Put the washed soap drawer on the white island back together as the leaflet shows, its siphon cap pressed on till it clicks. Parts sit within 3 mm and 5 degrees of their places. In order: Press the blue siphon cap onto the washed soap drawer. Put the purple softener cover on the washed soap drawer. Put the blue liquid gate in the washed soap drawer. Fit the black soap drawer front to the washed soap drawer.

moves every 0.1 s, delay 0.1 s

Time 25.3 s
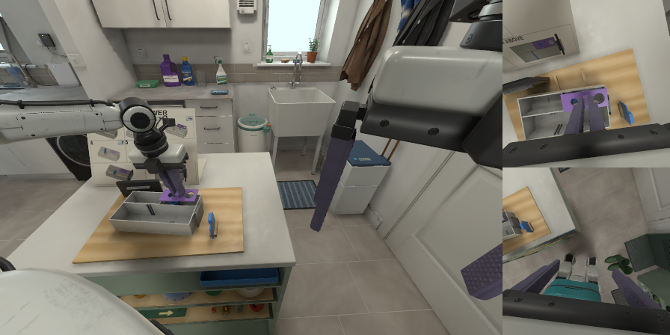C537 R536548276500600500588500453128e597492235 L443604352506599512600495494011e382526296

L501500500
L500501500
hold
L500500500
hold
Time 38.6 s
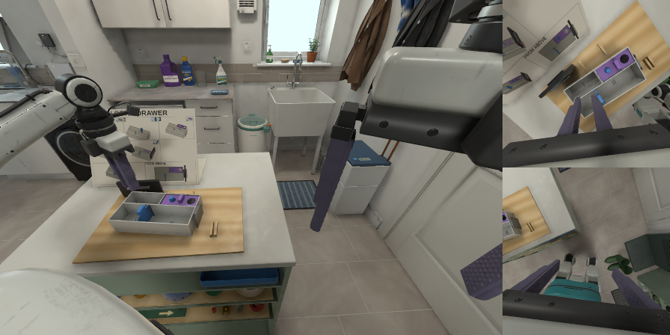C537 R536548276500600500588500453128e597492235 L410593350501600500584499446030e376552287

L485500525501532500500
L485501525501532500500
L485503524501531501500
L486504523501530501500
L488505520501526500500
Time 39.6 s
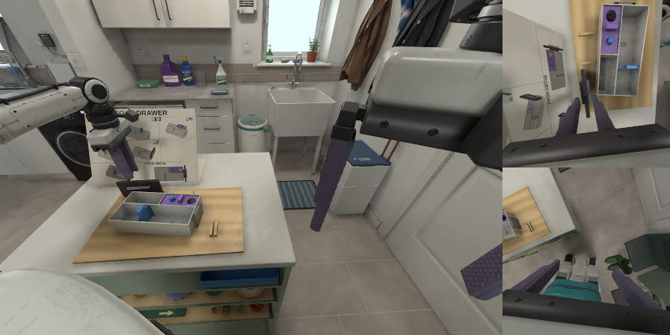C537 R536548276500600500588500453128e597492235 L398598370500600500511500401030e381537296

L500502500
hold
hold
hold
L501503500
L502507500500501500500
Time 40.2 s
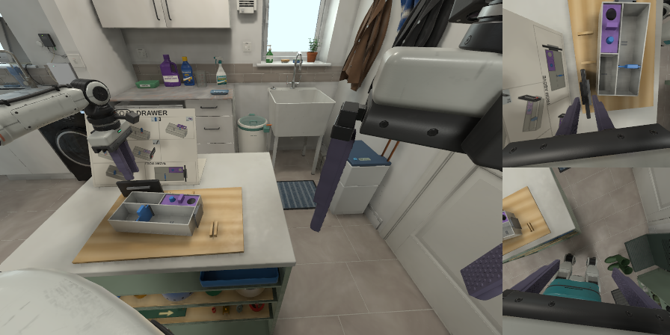C537 R536548276500600500588500453128e597492235 L398599370500600500511500401030e381537297

L503511500500502500500
L503514500
L502516500500501500500
L500516500
L500511500
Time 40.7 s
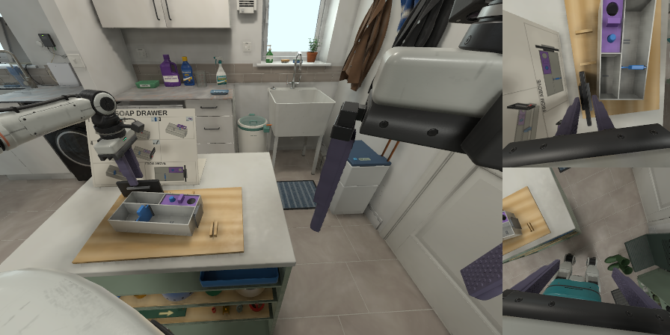C537 R536548276500600500588500453128e597492235 L399606370500600500508500400030e381538297

L500507500
hold
hold
L500500500500500500470
hold
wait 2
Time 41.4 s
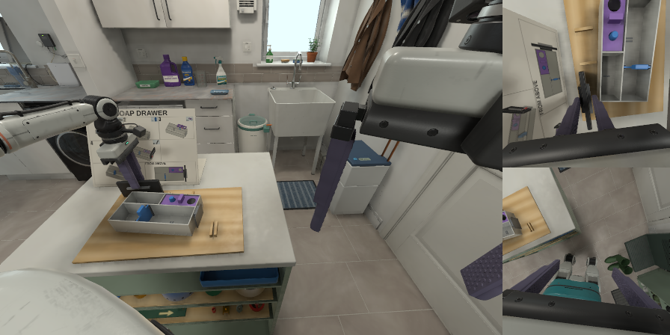C537 R536548276500600500588500453128e597492235 L399609370500600500508500400030e381538297

hold
hold
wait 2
L500495500
L500489500
L501479499500499500500
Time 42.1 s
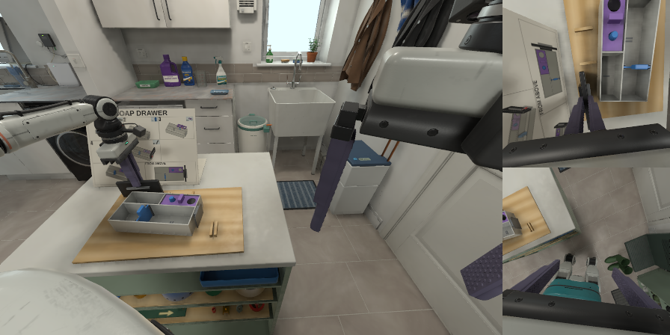C537 R536548276500600500588500453128e597492235 L399608370500600500508500400011e381538297

L504470498500497500500
L514464494500491500500
L525465489500484500500
L535472484500477500500e500499502
L542481481499472500500
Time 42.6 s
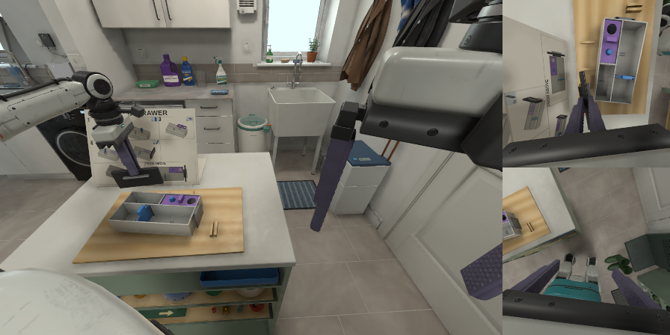C537 R536548276500600500588500453128e597492235 L405593367500600501522501402011e381536296

L545490479499469499500
L547494479500469499500
L548498478499469499500
L548500478499469499500
L547501479499469499500
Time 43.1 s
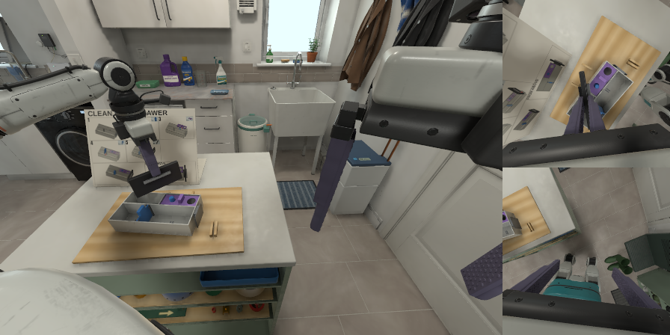C537 R536548276500600500588500453128e597492235 L429587356499600501571501429011e383533299

L546502479500469499500
L542503481500472499500e513486511
L537505483499475498500
L531507486499479498500
L525508489500484499500
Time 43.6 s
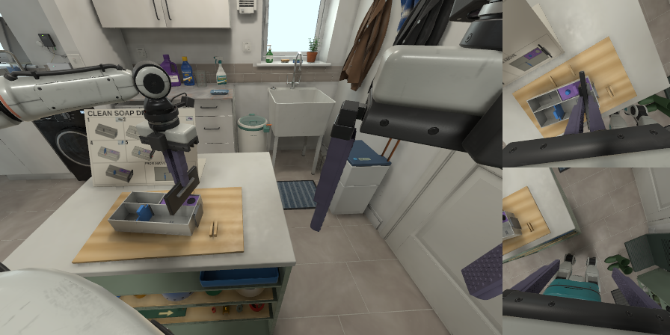C537 R536548276500600500588500453128e597492235 L452588346499600501597501476011e390524305

L516510492500489499500
L508511496499494499500
L503508499
L501504500500500500500
hold
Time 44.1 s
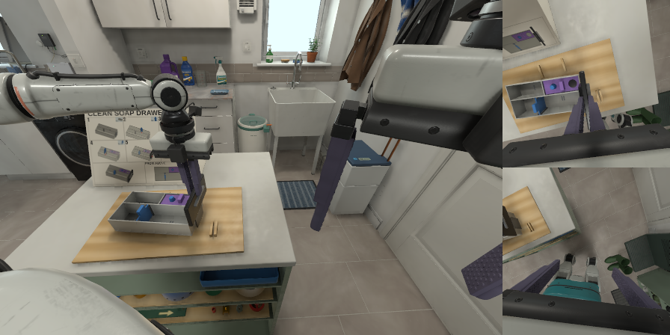C537 R536548276500600500588500453128e597492235 L460593342500600500600500494011e394521307

L500501500
hold
L500500500
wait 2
L501502500
L501505500
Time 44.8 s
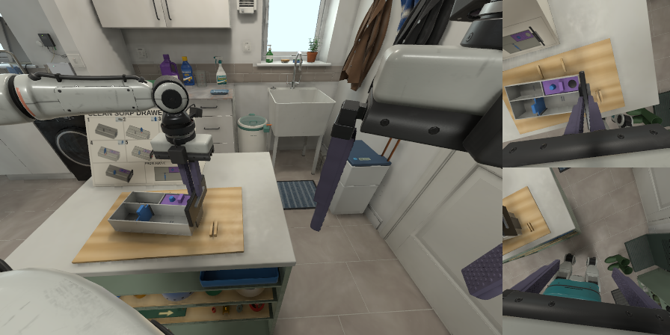C537 R536548276500600500588500453128e597492235 L460593342500600500600500494011e394521307

L500508500
L500508500
L500509500
L500511500
L500514500
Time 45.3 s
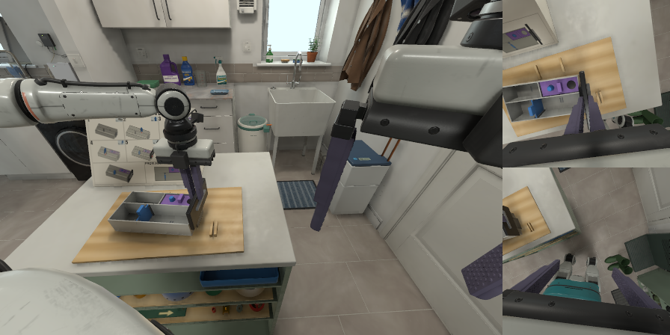C537 R536548276500600500588500453128e597492235 L460597342500600500600500494011e394522308

L500516500
L500516500
L500515500
L500512500
L500509500
